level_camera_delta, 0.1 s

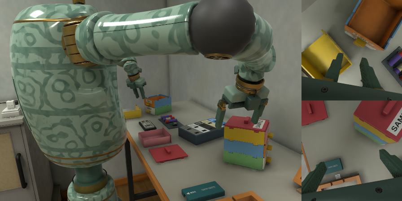R 243 254 656, -7 94 34, 97 -1 23, 110. L -81 328 1358, 19 95 26, 81 -1 -58, 36. Base. Camera 454, -1 25 97, 100 6 0

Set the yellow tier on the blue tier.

R500500500 L483507490499518501500 B500500500
